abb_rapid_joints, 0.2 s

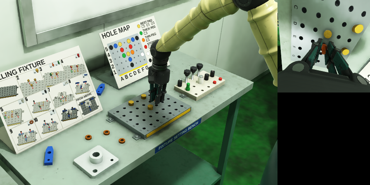R joints 152 -1 -21 111 16 -43 -96, 665 -398 65, 1 0 -100, 91 -41 1, 18. Torso joints 480. Camera 290 883 913, 29 -80 -53, -93 -36 3
MoveAbsJ [151.6,-0.7,-21.3,110.6,15.6,-43.4,-96.1], vmax, fine, tool0;
g_MoveTo 18.3;
Set_torso [479.8];

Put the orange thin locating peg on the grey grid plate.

MoveAbsJ [151.1,-1.0,-21.5,110.7,16.5,-43.1,-96.8], vmax, fine, tool0;
g_MoveTo 0.0;
